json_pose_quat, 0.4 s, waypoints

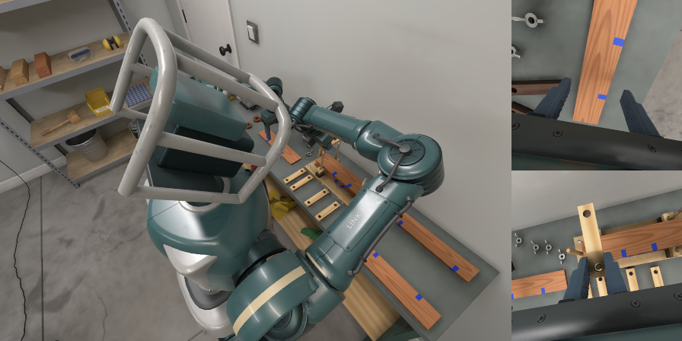R 457 96 180, 50 0 -86, 0 -100 0, 21. L 432 349 72, 0 0 -100, -100 -1 0, 70. Base. Camera 6 -294 750, 27 59 -76, 84 -53 -11
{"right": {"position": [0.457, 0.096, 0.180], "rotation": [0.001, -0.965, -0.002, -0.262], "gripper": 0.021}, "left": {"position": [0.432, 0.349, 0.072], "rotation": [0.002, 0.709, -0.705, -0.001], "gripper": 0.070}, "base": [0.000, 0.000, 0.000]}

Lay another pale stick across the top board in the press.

{"right": {"position": [0.456, 0.095, 0.136], "rotation": [-0.001, -0.966, -0.006, -0.259], "gripper": 0.000}, "left": {"position": [0.432, 0.349, 0.073], "gripper": 0.071}}
